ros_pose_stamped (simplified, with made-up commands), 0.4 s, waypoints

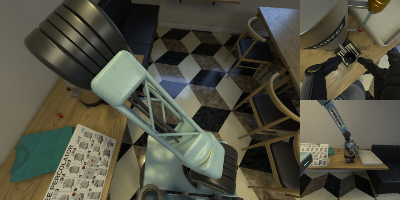R 528 551 167, 27 21 -94, 68 -73 3, 45, tips 0 -35 175, 30 111 167, 0 33 178, -30 113 167. Base. Camera 7 210 924, 50 4 -86, 8 -100 0
pose: {position: {x: 0.5279, y: 0.5509, z: 0.1671}, orientation: {x: -0.915, y: -0.364, z: -0.167, w: 0.049}}
gripper: {position: 0.0446}
thumb: {thumb_x: 0.0000, thumb_y: -0.0348, thumb_z: 0.1750}
index: {index_x: 0.0303, index_y: 0.1115, index_z: 0.1670}
middle: {middle_x: 0.0000, middle_y: 0.0331, middle_z: 0.1778}
ring: {ring_x: -0.0303, ring_y: 0.1128, ring_z: 0.1666}
base: {forward: 0.0000, left: 0.0000, turn_left: 0.000}

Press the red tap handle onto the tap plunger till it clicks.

pose: {position: {x: 0.4510, y: 0.5378, z: 0.2563}, orientation: {x: -0.890, y: -0.425, z: -0.155, w: 0.058}}
gripper: {position: 0.0335}
thumb: {thumb_x: 0.0000, thumb_y: -0.0296, thumb_z: 0.1756}
index: {index_x: 0.0303, index_y: 0.1248, index_z: 0.1565}
middle: {middle_x: 0.0000, middle_y: 0.0264, middle_z: 0.1772}
ring: {ring_x: -0.0303, ring_y: 0.1246, ring_z: 0.1571}
base: {forward: -0.0001, left: 0.0000, turn_left: 0.000}
